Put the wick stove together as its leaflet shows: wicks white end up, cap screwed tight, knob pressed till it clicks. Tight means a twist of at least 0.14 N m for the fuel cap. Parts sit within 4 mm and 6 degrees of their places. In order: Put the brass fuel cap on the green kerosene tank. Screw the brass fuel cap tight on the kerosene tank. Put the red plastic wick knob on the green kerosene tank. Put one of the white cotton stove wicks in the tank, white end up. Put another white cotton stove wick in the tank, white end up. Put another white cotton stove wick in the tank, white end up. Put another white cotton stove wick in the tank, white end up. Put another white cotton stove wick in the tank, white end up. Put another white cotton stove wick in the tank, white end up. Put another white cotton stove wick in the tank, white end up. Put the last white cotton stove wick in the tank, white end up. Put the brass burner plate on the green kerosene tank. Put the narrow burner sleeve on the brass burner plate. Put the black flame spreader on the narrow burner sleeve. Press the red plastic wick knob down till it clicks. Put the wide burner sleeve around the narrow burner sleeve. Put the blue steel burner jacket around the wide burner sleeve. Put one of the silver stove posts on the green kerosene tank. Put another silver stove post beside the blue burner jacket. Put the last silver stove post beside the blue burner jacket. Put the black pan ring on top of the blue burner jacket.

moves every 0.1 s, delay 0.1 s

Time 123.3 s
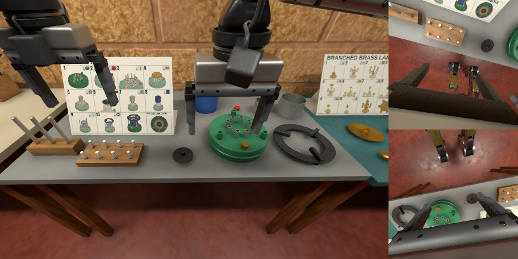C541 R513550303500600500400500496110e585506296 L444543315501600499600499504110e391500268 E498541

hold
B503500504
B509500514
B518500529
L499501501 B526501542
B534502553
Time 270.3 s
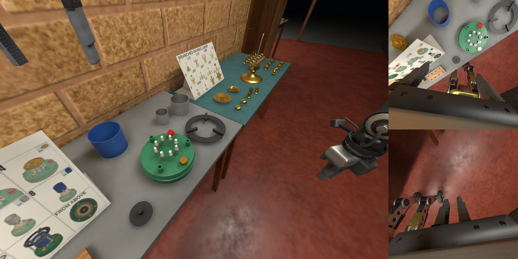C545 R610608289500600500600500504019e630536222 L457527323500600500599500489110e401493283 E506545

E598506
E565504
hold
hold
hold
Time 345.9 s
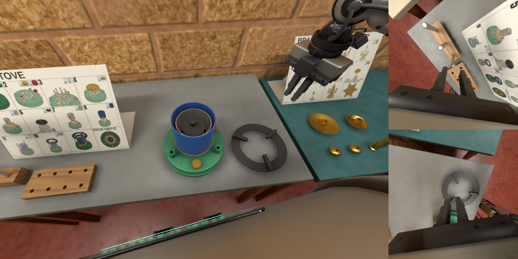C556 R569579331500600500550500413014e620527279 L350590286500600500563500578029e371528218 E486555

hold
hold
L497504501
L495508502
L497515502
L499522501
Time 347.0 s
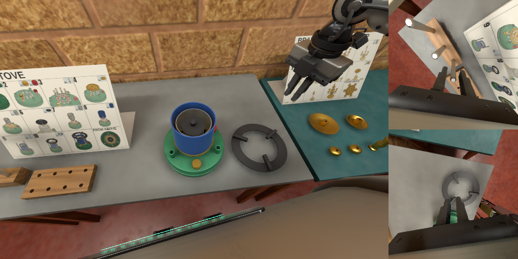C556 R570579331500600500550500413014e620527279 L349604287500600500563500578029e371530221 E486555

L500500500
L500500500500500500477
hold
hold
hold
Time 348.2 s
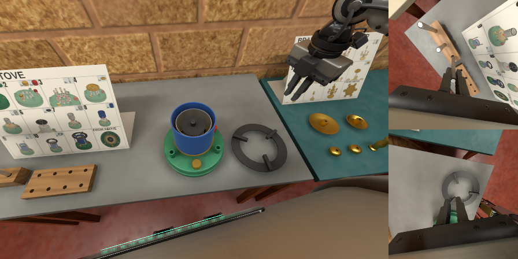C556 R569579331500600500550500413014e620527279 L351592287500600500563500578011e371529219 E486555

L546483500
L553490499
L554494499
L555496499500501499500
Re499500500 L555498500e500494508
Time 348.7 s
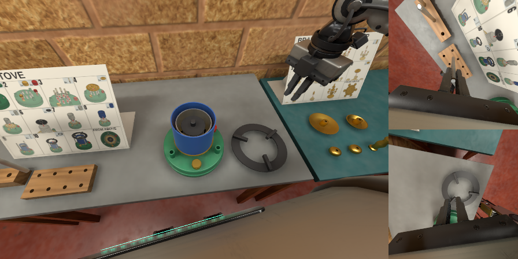C556 R569579331500600500550500413014e620527279 L377585287499600500563500578011e371528215 E486555

L555499500e500491513
L555498500
L555499499
L555499499
L555498499500501500500
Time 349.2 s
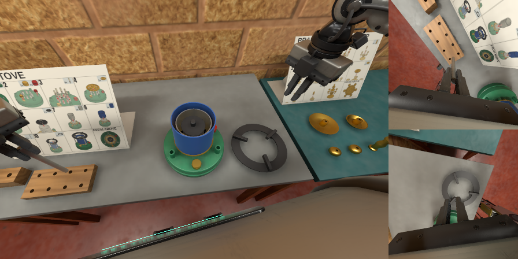C556 R569579331500600500550500413014e620528279 L410584287500600500563500577011e371524226 E486555

L555498499e508484539
L555498499e512484544
L555497500e515485546
L555498500500501499500e522483549
L555498499
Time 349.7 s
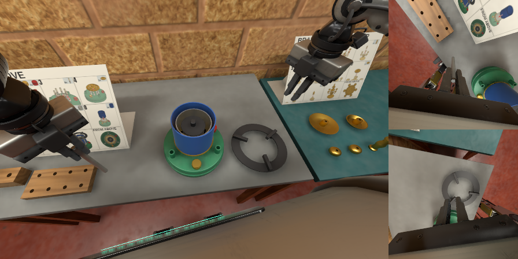C556 R570579331500600500550500413014e620528279 L441582286499600500565501576011e379515252 E486555

L555497499
L555497499
L554497500
L554497501501501499500e547490539
L555496502e551490534
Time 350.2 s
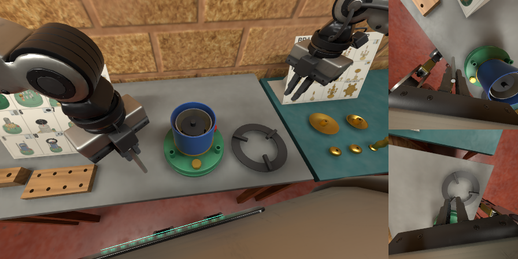C556 R569579331500600500550500413014e620528279 L468581285499600500565501576011e396510273 E486555

L555496503e552493529
L554496505
L554495508
L552494513
L549493520
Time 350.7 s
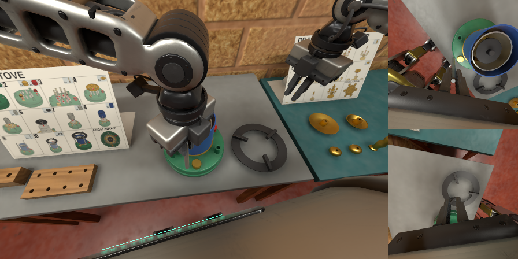C556 R569579331500600500550500413014e620528279 L501578289500600500565500576011e431507290 E486555

L543492530
L535493536
L524500533501501500500
L514506524
L507506514
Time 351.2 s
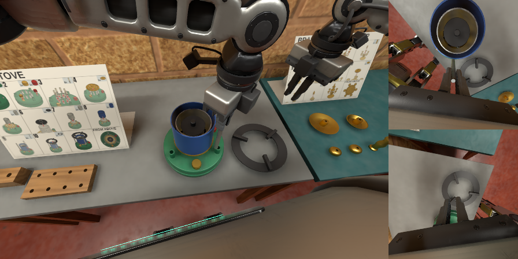C556 R569579331500600500550500413014e620528279 L518577304500600500566501575011e448511292 E486555

L502503507
hold
hold
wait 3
L502501499
L504502497e504498499
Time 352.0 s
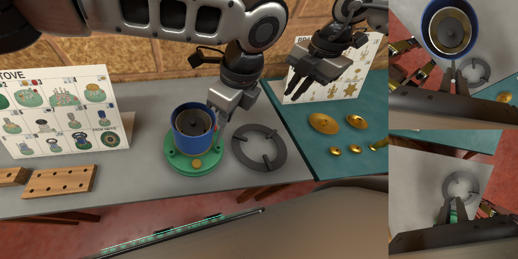C556 R569579331500600500550500413014e620528279 L519578306500600500566500575011e449512293 E486555

L503504498e503498499
L501504499
L500506500
L500508500
L500508500
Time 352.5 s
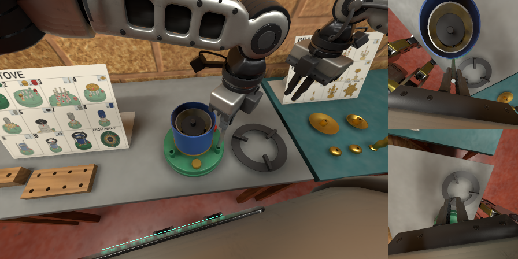C556 R570579331500600500550500413014e620528279 L520580305500600500566500575011e450512293 E486555

L500507500
L500506500
L500506500
hold
hold
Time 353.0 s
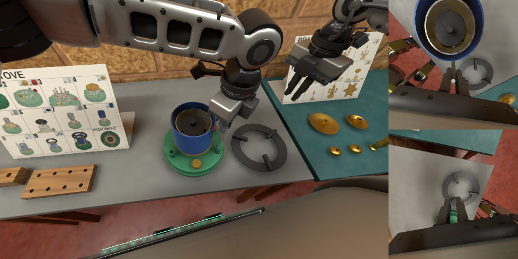C556 R569579331500600500550500413014e620528279 L520584305500600500566500575011e450514293 E486555

hold
L500506500
L500511500
L500511500
L500509500
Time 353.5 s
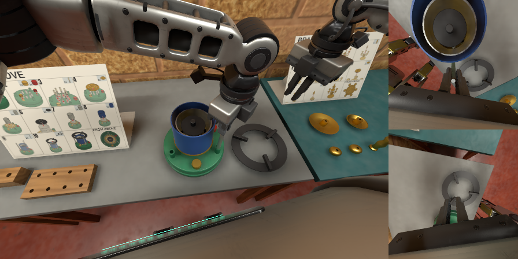C556 R569579331500600500550500413014e620528279 L520587305500600500566500575011e451516293 E486555

L500506500
L500502500500500500510
L500501500
hold
hold
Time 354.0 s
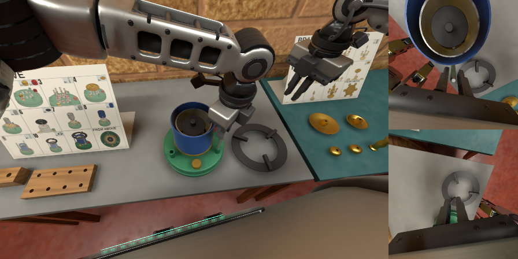C556 R569579331500600500550500413014e620528279 L520589305500600500566500575021e451517294 E486555

hold
hold
hold
hold
hold
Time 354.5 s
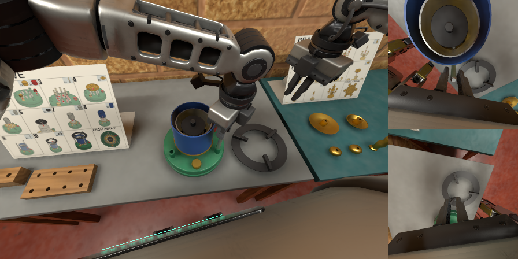C556 R569579331500600500550500413014e620528279 L520590305500600500566500575021e451517294 E486555

L500487500
L499473500
L492469499
L483472497499501500500e481481496
L467482497499504500500
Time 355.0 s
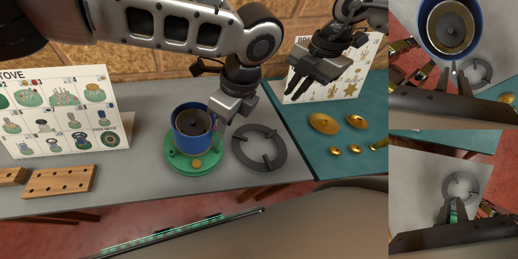C556 R569579331500600500550500413014e620528279 L518580305500600501566500575021e448513293 E486555

L454492496500507500507
L448499494500509500500
L447502494499511500500
L448504494499512501500
L448504494499513501500
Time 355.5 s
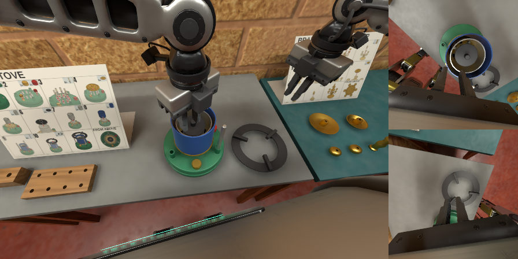C556 R569579331500600500550500413014e620528279 L491576302501600500577499563028e419510287 E486555

L447504494499514500500e453503477
L447504494500514500500
L448504495500515501500
L448504495499515501500
L448504494499515501500
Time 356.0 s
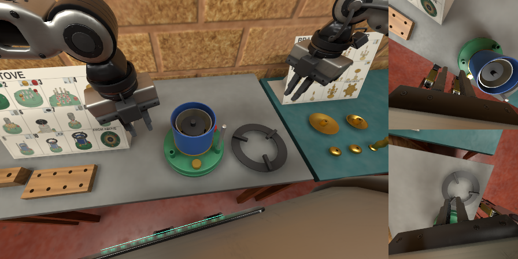C556 R570579331500600500550500413014e620528279 L465578299501600501591499542028e398513275 E486555

L448504494500516501500
L448504494500517500500
L448504495499517500500e473508457
L448503494499517501500
L448503495500517501500
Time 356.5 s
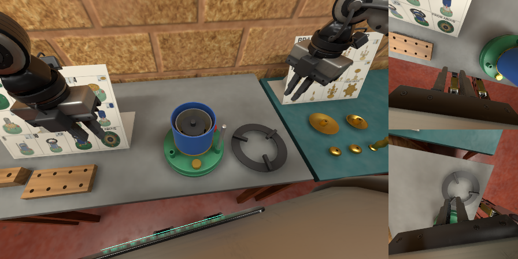C556 R570579331500600500550500413014e620528279 L433581296501600500600499510028e377520248 E486555

L448504495500516501500
L447503494500516501500
L448503494500517500500
L448504495499516500500
L448504495499516501500
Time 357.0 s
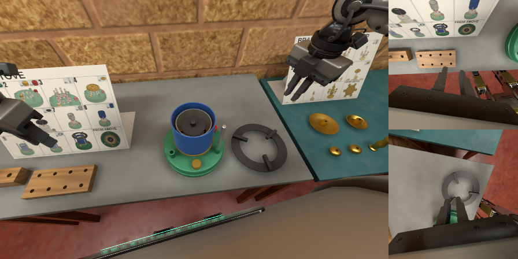C556 R569579331500600500550500413014e620528279 L404583293501600500598499478028e371526227 E486555

L448503495500516501500
L448503494500515501500
L448504494500514500500
L448504495500513500500
L448504495500512501500
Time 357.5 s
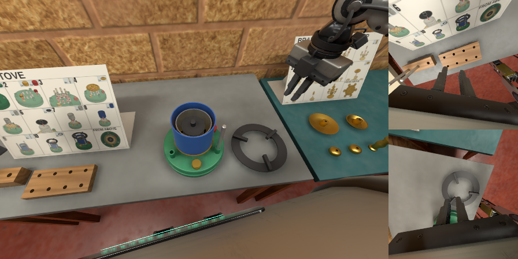C556 R569579331500600500550500413014e620528279 L378584290501600500589499454028e371528218 E486555

L448504495500511501500
L447504495500511501500
Re499500500 L448506495500508501500e500497507
L451507496500505501500e500497512
L461506497e500498513
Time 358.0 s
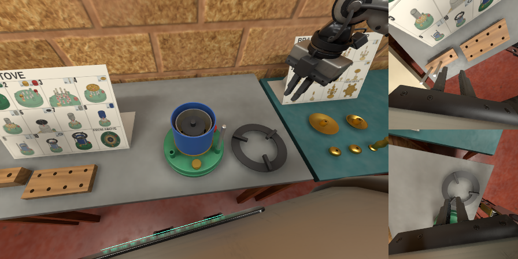C556 R569579331500600500550500413014e620528279 L348587286501600499578499438028e371529218 E486555

L473507498
L486504500
L495502500
L498501501
hold
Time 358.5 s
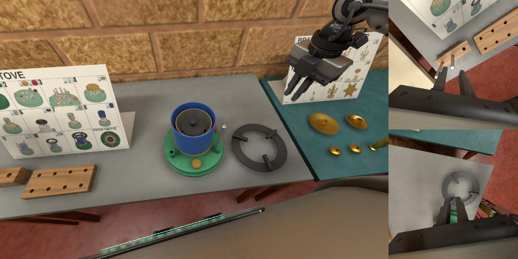C556 R569579331500600500550500413014e620528279 L335590285500600500577500436028e371528223 E486555

hold
hold
hold
L500503500
L500507500
L500515500
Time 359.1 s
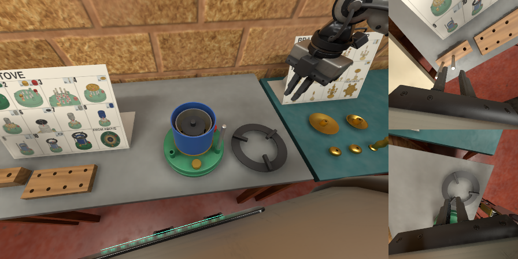C556 R569579331500600500550500413014e620528279 L335591285500600500577500436028e371528223 E486555

L500522500
L500525500
L500523500
L500516500
L500507500
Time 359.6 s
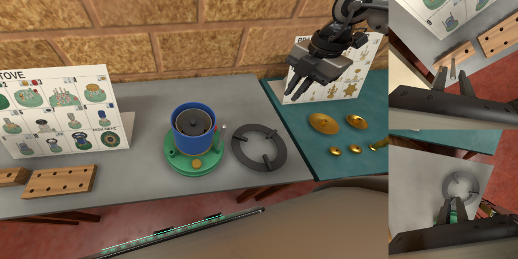C556 R569579331500600500550500413014e620528279 L335603285500600500577500436028e371531225 E486555

hold
L500500501
L500500501500500500478
hold
hold
hold
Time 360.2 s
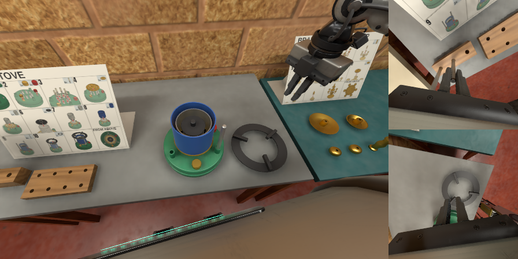C556 R569579331500600500550500413014e620528279 L335604285500600500577500436011e371531225 E486555

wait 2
L500486500
L501472500
L506467501
L514468504500501500500
L530475509500506499500
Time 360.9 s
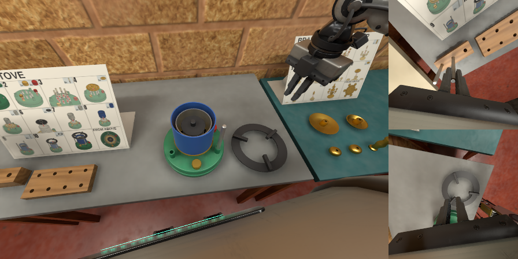C556 R569579331500600500550500413014e620528279 L336594286499600500577500436011e371529223 E486555

L544483513500511499500
L550489515500514500500e501495500
L552491516500516500500e500495505
L552494516500517499500e501494509
Re500496500 L550496515500518499500e502494512
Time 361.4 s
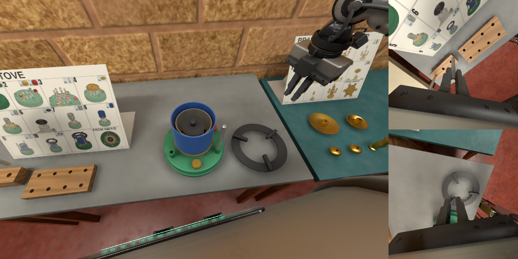C556 R569579331500600500550500413014e620528279 L362584294499600500559501420011e371526223 E486555

L547495515500519499500e501496515
L545496515500519499500
L544496515500518500500
L543496514500518500500
L542496514500518500500
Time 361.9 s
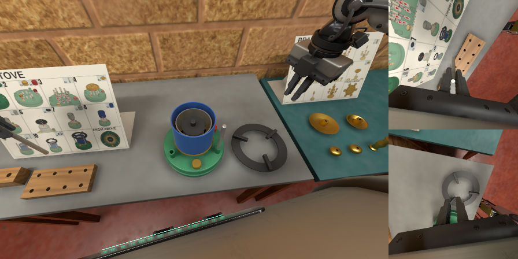C556 R569579331500600500550500413014e620527279 L388581302499600500528500404011e372524233 E486555

L541497515500518499500
L540497514500518499500e508492527
L540497514500519500500e510490528
L540497514500519500500
L539497515500518500500
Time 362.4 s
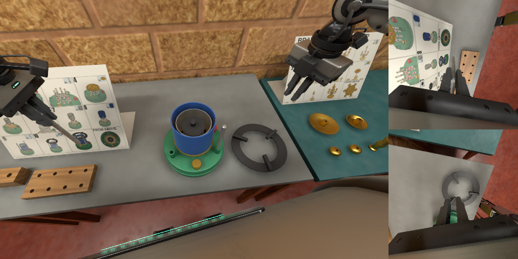C556 R569579331500600500550500413014e620527279 L408580309500600500496500400011e375521245 E486555

L539497515500518500500
L540497514500518500500
L541497514500518500500
L541498514500518499500e522493529
L542498514500518499500e524495529
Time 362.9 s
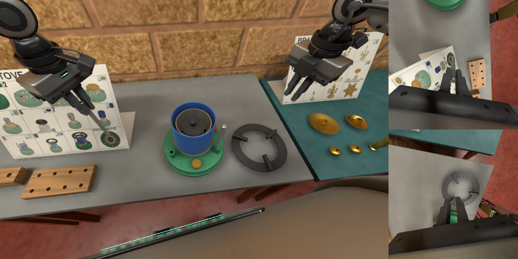C556 R569579331500600500550500413014e620527279 L431579317499600500461499408011e385519262 E486555

L543497514501518500500e527496529
L545497514501518500500
L546497514500518500500
L549497514500518500500
L551496514500518500500
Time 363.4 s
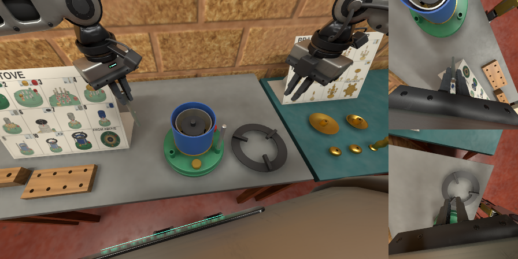C556 R569579331500600500550500413014e620527279 L458577326500600500429500429011e405517282 E486555

L552496513501517500500e543498523
L552497513501515500500e544498519
L552499514501511500500e548501517
L550501513500508500500e548503513
L540502510e540505509
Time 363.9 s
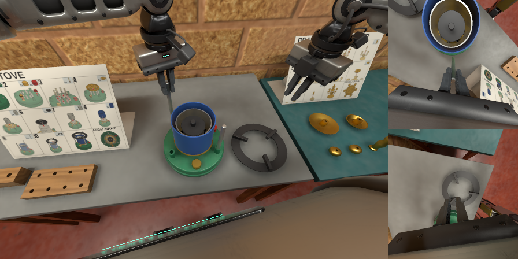C556 R570579331500600500550500413014e620527279 L487576333500600500413499451011e431518293 E486555

L528504507501501499500e527504505
L514504504
L505502502
hold
hold
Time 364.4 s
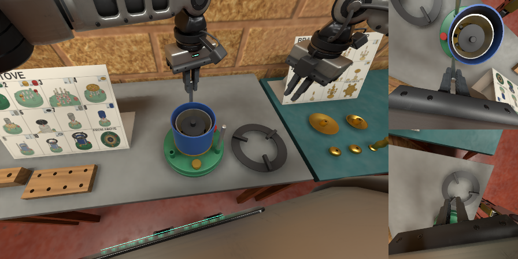C556 R569579331500600500550500413014e620527279 L498578336500600500411500453011e439519294 E486555

hold
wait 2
L500503500
L500507501
L500509501
L500509500
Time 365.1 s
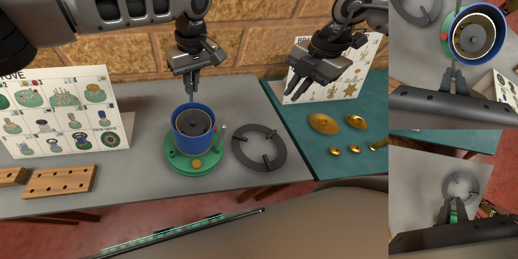C556 R569579331500600500550500413014e620527279 L498580336500600500412500453011e439520294 E486555

L500508500
L500507500
L500506500
L500506500
hold
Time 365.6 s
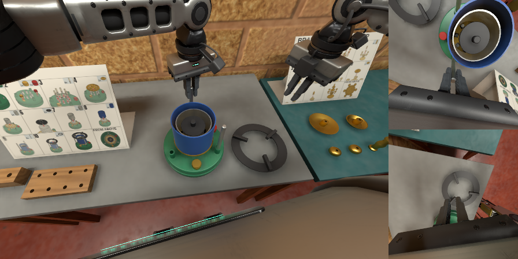C556 R570579331500600500550500413014e620527279 L497584336500600500412500453011e439522294 E486555

hold
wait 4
L501499500
hold
hold
L501506500
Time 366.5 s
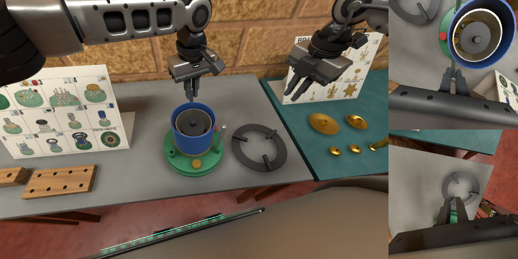C556 R569579331500600500550500413014e620527279 L498584336500600500412500453011e439523294 E486555

L501511500
L501512500
L501510500
L501506500
L501503500499500499510
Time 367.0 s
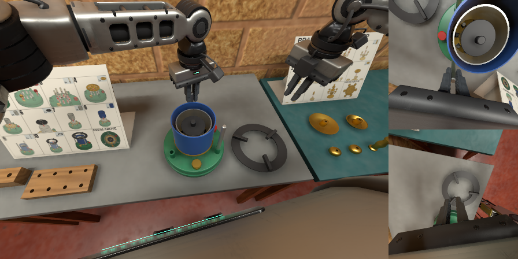C556 R570579331500600500550500413014e620527279 L498589336499600500412500453011e440525295 E486555

hold
hold
hold
hold
hold
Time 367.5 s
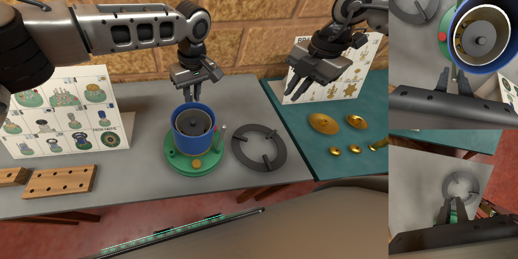C556 R569579331500600500550500413014e620527279 L498590336500600500412500453021e440526295 E486555

hold
hold
L499500500
hold
hold
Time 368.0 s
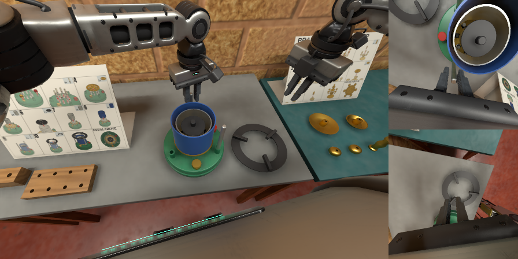C556 R569579331500600500550500413014e620527279 L498590336500600500412500453021e440526295 E486555

hold
hold
L500487500
L499474499e498483498
L493470497
L484472495
